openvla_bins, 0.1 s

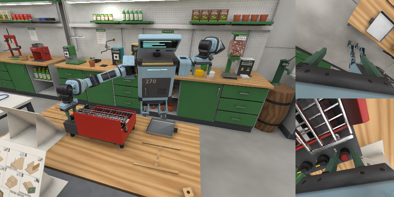R -528 126 1049, 0 88 47, -44 42 -79, 40. L 407 -193 1151, 0 89 46, -100 3 -6, 110. Base. Camera 1615, 0 -89 -46

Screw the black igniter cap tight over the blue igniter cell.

128 128 128 129 88 107 93 128 128 128 128 128 128 255 128 128 128
